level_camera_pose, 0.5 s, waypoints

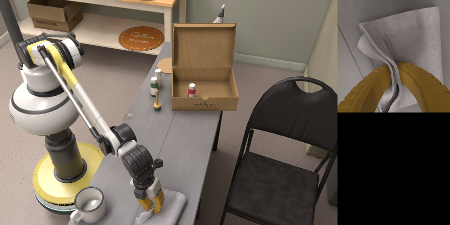R -56 1034 574, 15 99 -6, 91 -17 -39, 7. Camera 1054, 0 70 71, 100 0 0
R486759393515599494591483461007

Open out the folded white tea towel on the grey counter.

R483720407511599495593488465006
